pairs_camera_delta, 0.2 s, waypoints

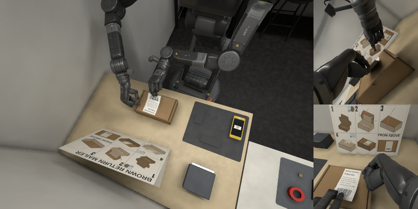R -99 -5 813, 65 49 58, -48 86 -19, 0, tips 21 44 80, 17 48 124, 6 44 74, -10 40 66, -22 38 60. L -9 -58 823, 3 89 45, 58 -38 72, 0, tips 17 -40 125, 22 -54 125, 5 -49 122, -10 -43 55, -22 -42 51. Base. Camera 1637, -14 -38 -91

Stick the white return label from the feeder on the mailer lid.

R: position x=+53 y=+30 z=+7 rotation rx=+0.3 ry=-0.1 rz=+1.0 thumb thumb_x=+0 thumb_y=+0 thumb_z=+0 index index_x=+0 index_y=+1 index_z=+0 middle middle_x=+0 middle_y=+0 middle_z=+0 ring ring_x=+0 ring_y=+0 ring_z=+0 little little_x=+0 little_y=+0 little_z=+0 | L: rotation rx=-0.5 ry=+0.0 rz=-0.6 thumb thumb_x=+0 thumb_y=-7 thumb_z=-2 index index_x=+0 index_y=+3 index_z=-1 middle middle_x=+0 middle_y=+1 middle_z=+0 ring ring_x=+0 ring_y=+0 ring_z=+0 little little_x=+0 little_y=+0 little_z=+0 | base forward=+0 left=+0 turn_left=+0.0
